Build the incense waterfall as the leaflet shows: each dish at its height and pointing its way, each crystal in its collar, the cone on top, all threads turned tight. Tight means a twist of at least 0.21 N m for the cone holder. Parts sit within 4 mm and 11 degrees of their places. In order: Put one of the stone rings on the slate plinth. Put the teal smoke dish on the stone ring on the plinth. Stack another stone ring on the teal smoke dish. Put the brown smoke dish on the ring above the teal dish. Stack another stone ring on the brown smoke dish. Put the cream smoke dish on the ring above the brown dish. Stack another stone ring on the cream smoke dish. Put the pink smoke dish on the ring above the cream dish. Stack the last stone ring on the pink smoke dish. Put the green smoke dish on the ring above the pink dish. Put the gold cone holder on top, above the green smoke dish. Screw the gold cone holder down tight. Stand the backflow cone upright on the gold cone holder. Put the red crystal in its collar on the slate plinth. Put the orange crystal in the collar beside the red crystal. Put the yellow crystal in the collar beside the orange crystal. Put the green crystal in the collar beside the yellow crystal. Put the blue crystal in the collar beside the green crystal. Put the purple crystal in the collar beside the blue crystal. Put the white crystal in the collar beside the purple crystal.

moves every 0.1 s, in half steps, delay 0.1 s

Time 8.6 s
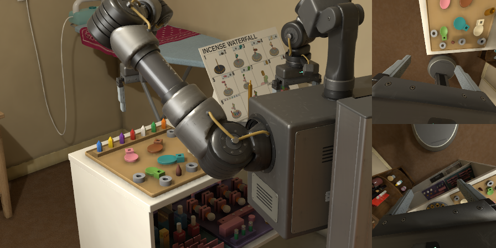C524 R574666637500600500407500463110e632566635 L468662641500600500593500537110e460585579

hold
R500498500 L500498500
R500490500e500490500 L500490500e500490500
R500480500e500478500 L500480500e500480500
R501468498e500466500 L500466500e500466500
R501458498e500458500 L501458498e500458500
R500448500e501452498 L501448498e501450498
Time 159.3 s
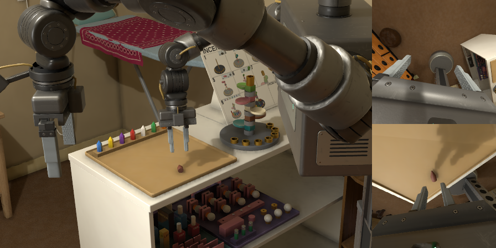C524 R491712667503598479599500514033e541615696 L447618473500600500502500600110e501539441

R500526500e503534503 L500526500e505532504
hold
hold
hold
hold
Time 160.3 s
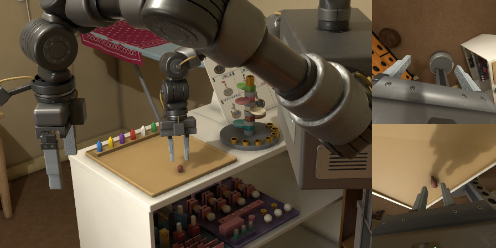C524 R491720667503598479599500514033e541622696 L447622473500600500502500600110e501545442

R500540500
R500530500
hold
R500506500
hold
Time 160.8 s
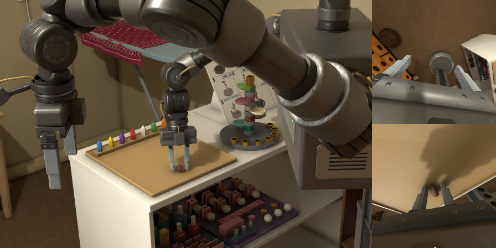C524 R491727667503598479599500514033e539626694 L447622473500600500502500600110e501545442

R498500499502500501481
hold
R500500500500500500500
hold
hold
hold
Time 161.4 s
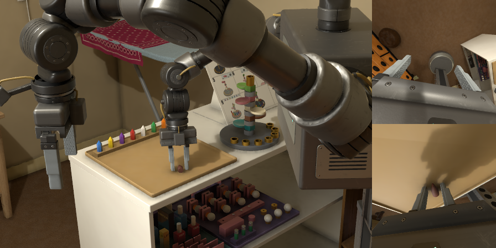C524 R491727667503598479599500514032e539626694 L447622473500600500502500600110e501545442

hold
R500500500500500500495
R500500500500500500495
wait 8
R501478498
R504456501503498500500
R520430517513486503500
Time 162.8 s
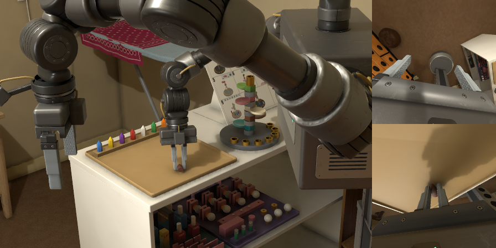C524 R491725667502598479599501514016e540626694 L447622473500600500502500600110e501545442

R543418536527474505500
R566420558542460512500
R578428572553450518500
R586438578557444525500
R583440575555444528500
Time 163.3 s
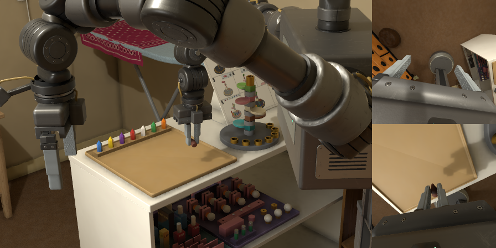C524 R505706680492599512589502545016e557612701 L447622473500600500502500600110e501545442

R575444566548448530500
R564446557539454531500e647420496
R555450549532458530500
R550454543527464530500 L501500498
R548456543524466531500
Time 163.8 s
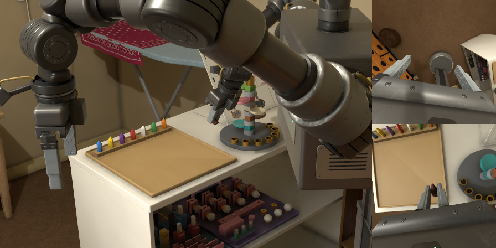C524 R519695692464587533568500573016e583597700 L447622473500600500502500600110e501545442

R548454543523466532500
R552446550525458539500
R563436556525450550500e674510406
R575428561526444559500
R580424557522442563500
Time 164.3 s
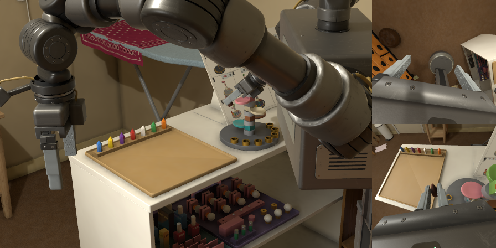C524 R532683704430565530541501591016e619590687 L447622473500600500502500600110e501545442

R579426552516444561500
R573434546510448556500
R560448535507458545500
R543466523503468531500
R524480512500482518500
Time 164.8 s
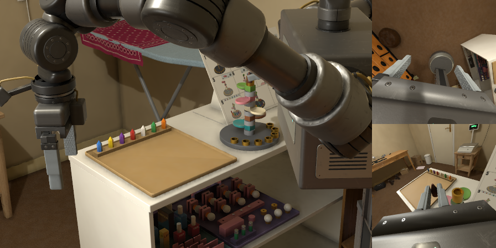C524 R548667714403526502502500600016e638600672 L447622473500600500502500600110e501545441

hold
hold
hold
hold
hold
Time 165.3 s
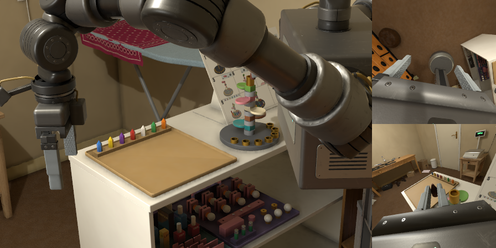C524 R551666715402520497497500600016e639605671 L447622473500600500502500600110e501545441

hold
hold
hold
R500500516
R497500534
R496502551
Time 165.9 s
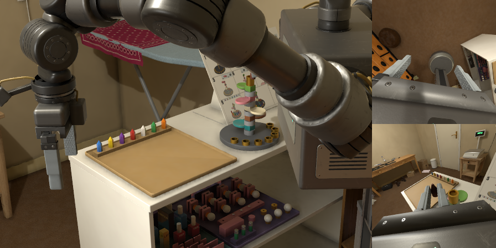C524 R551666717402520497497500600016e639605672 L447622473500600500502500600110e501545442

R495502556
R495506546501500498500
R498508530
R500506513
hold
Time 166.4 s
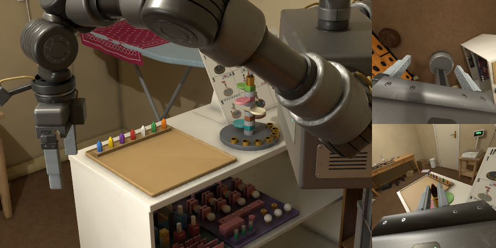C524 R550667727402521496496500600016e634610676 L447622473500600500502500600110e501545441

hold
R500500500
hold
R500502500
R498506499
R498508499
R500510500
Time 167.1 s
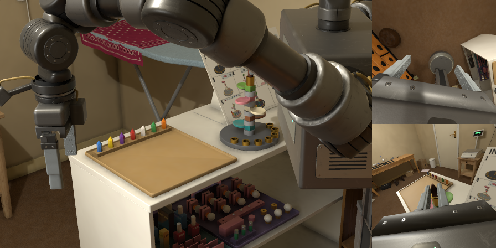C524 R550668727402521497496500600016e634611676 L447622473500600500502500600110e501545441

R500510500
R500510500
R500506500
R500504500
hold
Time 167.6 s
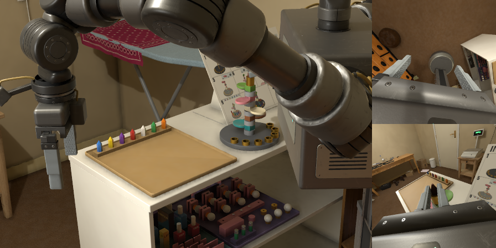C524 R550670727402521496496500600016e633613676 L447622473500600500502500600110e501545441

hold
R500502500
R500502500498500499515
hold
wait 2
R503498500
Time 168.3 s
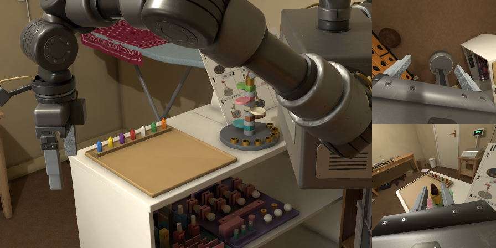C524 R550670727402521497496500600031e633613676 L447622473500600500502500600110e501545441

R518494500
R534490500
R534484500
R516476500501502498500
R484462500500506494500
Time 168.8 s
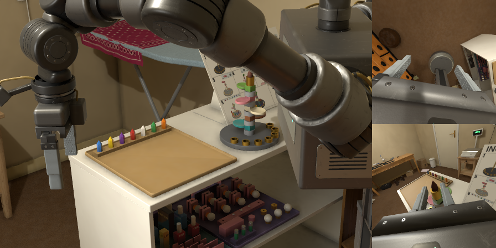C524 R555668727402522497497500600031e635612674 L447622473500600500502500600110e501545441

R453448500499512489500
R419440497499518483500
R395446494500522479500
R377468493499526476500
R372498496496528473497
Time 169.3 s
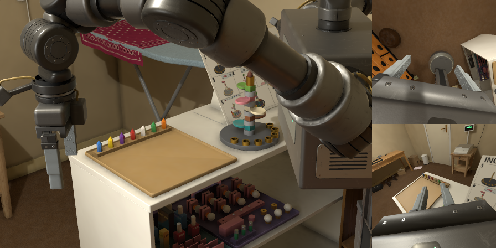C524 R539656727406533508509500600031e632594677 L447622473500600500502500600110e501545442

R371530498495530472500e422472552
R372550499492530472500
R378566499492532472500
R382576497491532471500
R386582495491532471500
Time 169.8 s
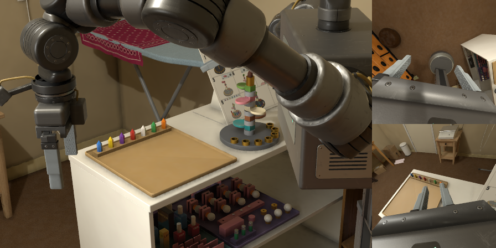C524 R509666726420554527533501595028e613587689 L447622473500600500502500600110e501545442

R387586494488532471500
R389586495486534473500
R389588495485534474500
R389586495484532476500
R390586493484532476500
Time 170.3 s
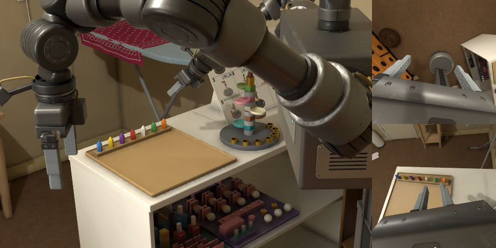C524 R483686725442572538556501583028e580599701 L447622473500600500502500600110e501545442

R390586491483530477500
R391584489483528480500
R397576489483526483500e339566455
R408566491486522486500e355550448
R428548492491516489500
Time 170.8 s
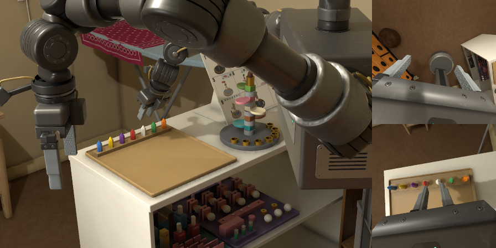C524 R458706723464585537573501569028e543618697 L447622473500600500502500600110e501545442

R454530495494512492500
R477514499
R492504501
hold
hold
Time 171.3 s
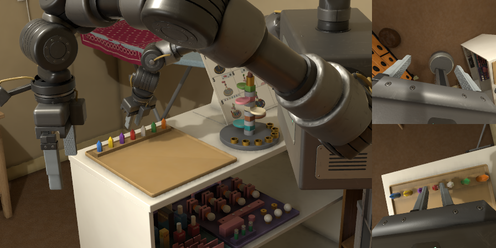C524 R450712722470588536577500564028e526623689 L447622473500600500502500600110e501545442

hold
hold
hold
hold
R500514500
R497530500
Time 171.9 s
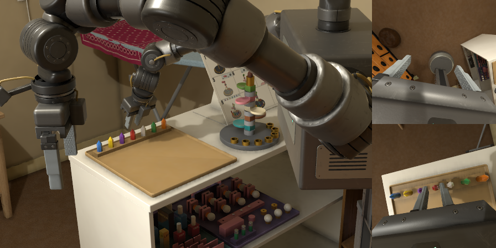C524 R450712722470588536577500564028e526623689 L447622473500600500502500600110e501545442

R497544500
R496544499
R500540500
R500526500500500500471
R500514500
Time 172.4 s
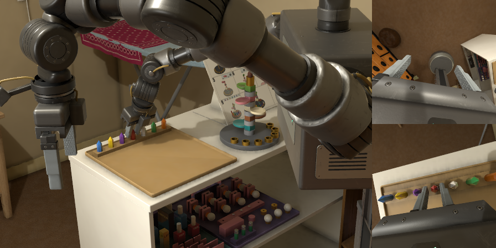C524 R449721722470588536577500564028e523628687 L447622473500600500502500600110e501545442

hold
hold
hold
hold
R501496498
R501480498
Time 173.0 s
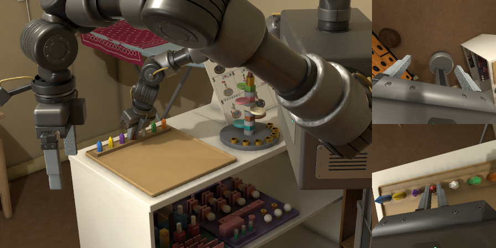C524 R449722722470588536577500564014e523629686 L447622473500600500502500600110e501545442

R503464500
R511458499500504500500
R528464495500508500500
R555472491500518500500
R584478487500528500500
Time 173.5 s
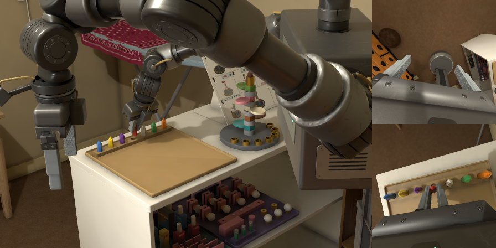C524 R453715721471588537579500561014e526625689 L447622473500600500502500600110e501545442

R612484485500538500500
R630488482500544500500
R640490480498550499500
R642492481498552499500
R642496484498554499500
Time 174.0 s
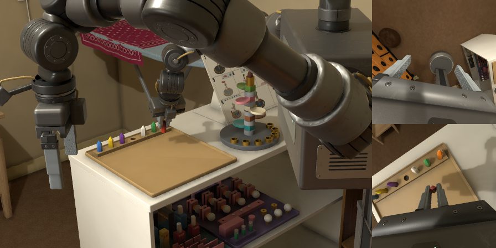C524 R480711717484588545595501532014e542620697 L447622473500600500502500600110e501545442

R644502488498554499500
R645504489498554499500
R642506490498550499500
R631506488498544499500
R616506490498538499500
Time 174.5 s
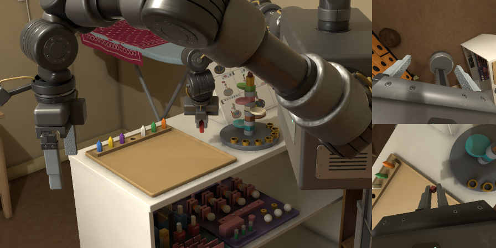C524 R513711714503588547600501491014e555615700 L447622473500600500502500600110e501545442

R585504493498526499500
R556502495500516497500
R529502496500508497500
hold
R503500500500502500500
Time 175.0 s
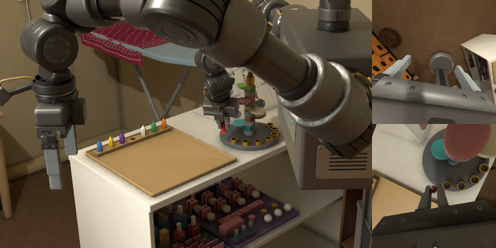C524 R528712713512588545597500475014e562611701 L447622473500600500502500600110e501545442

hold
hold
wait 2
R518508497490500502500
R536518494479500506500
R548524493474500506500
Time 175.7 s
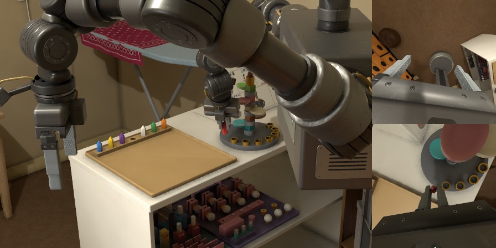C524 R532713713511591541597500474014e566609702 L447622473500600500502500600110e501545442

R541524492475500508500
R525520495485500506500
R510512498
R502506501503500500500
R500504503507500498500
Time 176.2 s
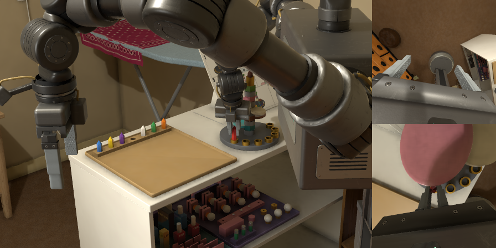C524 R537718712508595531597500474014e571605702 L447622473500600500502500600110e501545442

R501508498518500494500
R500510497525500492500
R498512496524500494500
R497510497515500497500
hold
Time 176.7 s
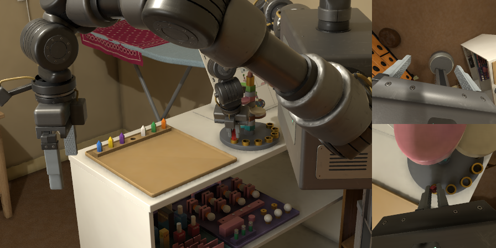C524 R537719711511589543597500474014e565610702 L447622473500600500502500600110e501545442

R500504500
hold
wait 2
R500504500498500499513
hold
hold
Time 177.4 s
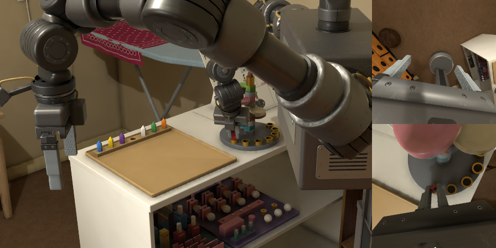C524 R537719711512588545597500474014e564612701 L447622473500600500502500600110e501545442

R500502500500500500500
R500490494
R497472485
R490444481500494500500
R479416485500482500500
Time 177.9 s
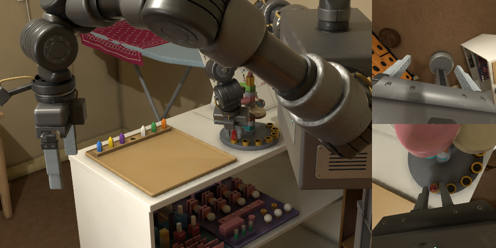C524 R537718710512588545597500474027e564611701 L447622473500600500502500600110e501545442

R452416507500466500500
R419448536500454500500
R392486563500448500500
R379506578500446500500
R377516580502448501500
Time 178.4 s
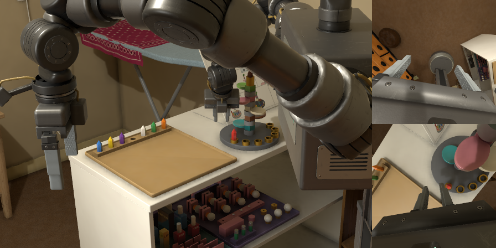C524 R523705714499589546600500501027e568606702 L447622473500600500502500600110e501545442

R376516578502448501500
R376518576502450501500
R377516574502450501500e447534494
R382518571500452503500e438536489
R393514564500456503500e438532487
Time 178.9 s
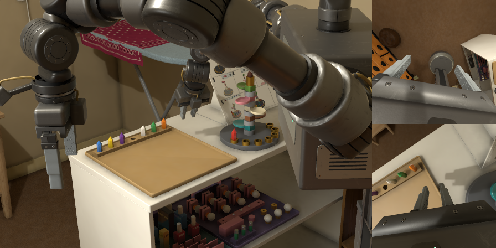C524 R495709732482589542591499541027e559612701 L447622473500600500502500600110e501545442

R415512551502464501500e444530486
R441508536503474503500
R465504520502484501500
R484502510
hold
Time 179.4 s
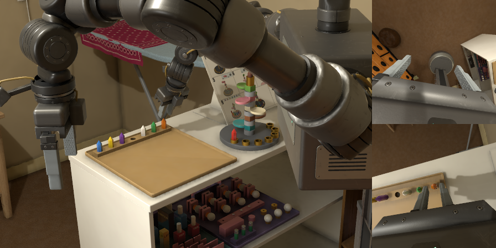C524 R477712743471589536578500563027e547618698 L447622473500600500502500600110e501545442

R499500502502500501500
hold
hold
hold
hold
R500514500
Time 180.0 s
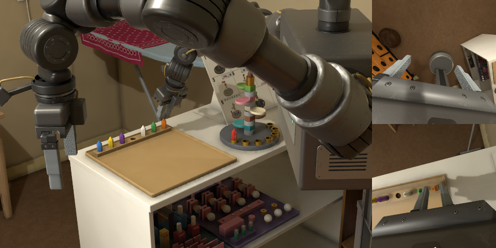C524 R476712743470588536577500564027e547619698 L447622473500600500502500600110e501545442

R498530499
R498544499
R498546499
R501538498
R501526498500500500473
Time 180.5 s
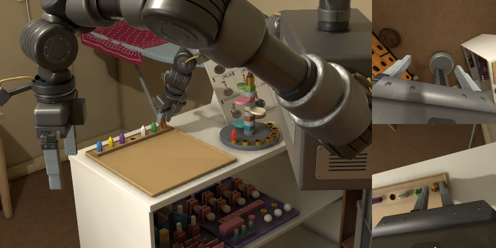C524 R475720743470588536577500564027e544623697 L447622473500600500502500600110e501545442

R500514500
R500506500
hold
hold
hold
R500496500
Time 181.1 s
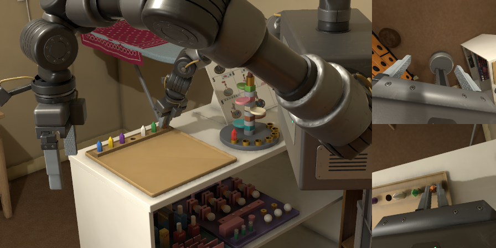C524 R476722743470588536577500564014e543625696 L447622473500600500502500600110e501545442

R500480500
R501462498
R513454490
R528460476
R554470454
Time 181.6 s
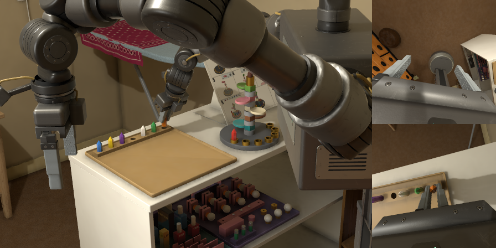C524 R477716742470588536577500564014e545621697 L447622473500600500502500600110e501545442

R578476435
R598480418
R608480410
R612484409
R613488410
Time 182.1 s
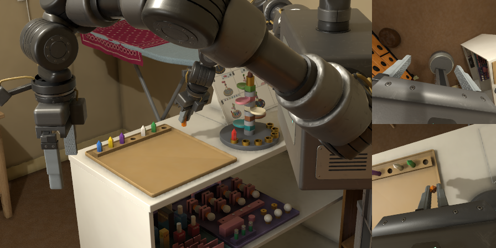C524 R497710726470588537577500564014e564610701 L447622473500600500502500600110e501545442

R618496414498498499500
R620502421
R618510435
R609512448e545468493
R581512466
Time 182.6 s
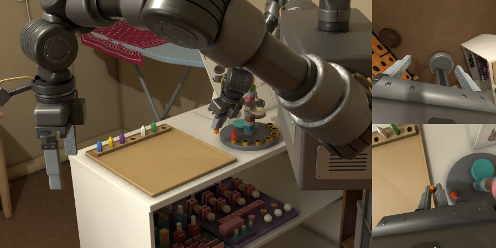C524 R524710708470588536577500564014e579597701 L447622473500600500502500600110e501545442

R554510480
R529508491
hold
R503500500
hold
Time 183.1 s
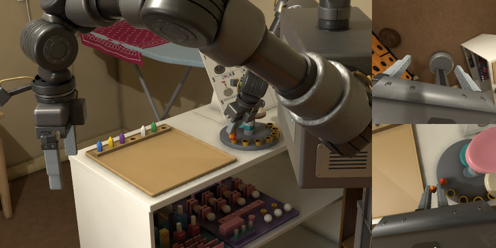C524 R534712704470588536576500564014e583595700 L447622473500600500502500600110e501545441

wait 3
R512504502497500497500
R526508506491500492500
R545514509485500487500
R553516511482500484500
R549520510485500487500
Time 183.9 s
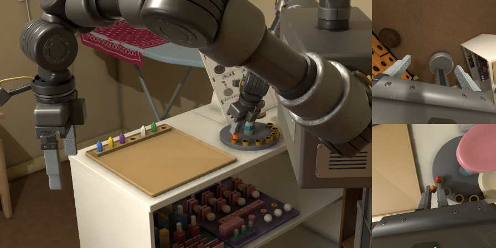C524 R538713705473591532577500564014e584593700 L447622473500600500502500600110e501545441

R535520508489500491500
R517516504494500495500
R507510501
R500506500502500501500
R499506502508500506500
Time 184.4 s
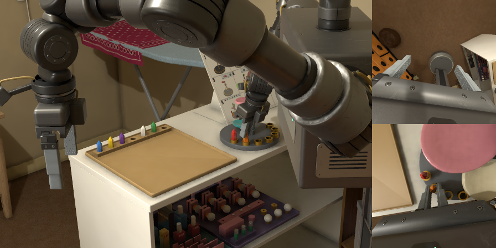C524 R545717706480595524576500565014e584593700 L447622473500600500502500600110e501545441

R498508499515500513500
R503510497520500517500
R503510497518500516500
R504510498512500510500
R501506498
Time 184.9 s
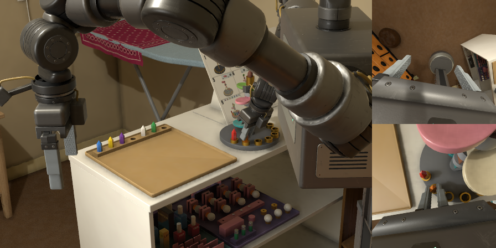C524 R546719706472590534576500565014e582596701 L447622473500600500502500600110e501545441

hold
hold
hold
R501504498498500499513
hold
hold
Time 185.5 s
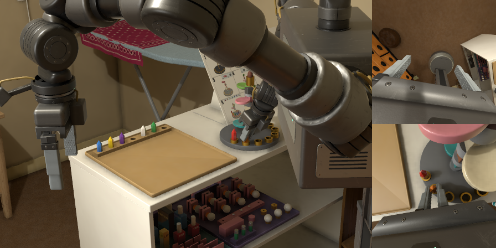C524 R546719706469588536577500564014e581598701 L447622473500600500502500600110e501545441

hold
hold
hold
R504488495
R510468488
R507440482
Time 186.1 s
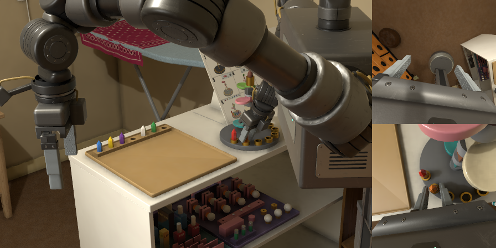C524 R546720706470588536576500564027e582597701 L447622473500600500502500600110e501545441

R494414482
R455416488
R407446495
R367480502
R352504508
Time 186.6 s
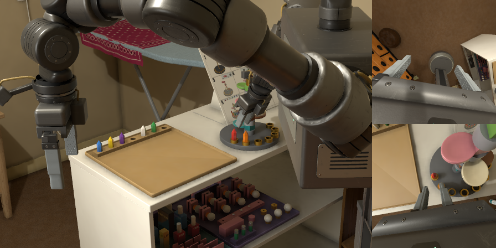C524 R540704702470588536576500564027e588586698 L448622473500600500502500600110e501545441

R349510511
R352512508
R354510505
R353510504
R354510505
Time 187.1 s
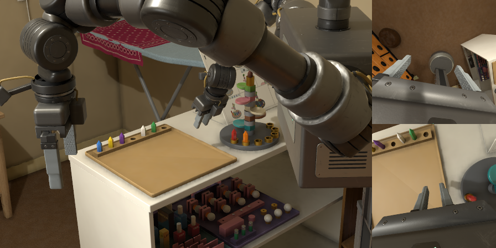C524 R505706704470588535576500564027e570603702 L447622473500600500502500600110e501545441

R353512506
R353512506502502501500
R354512505e387558467
R354510505
R353508506
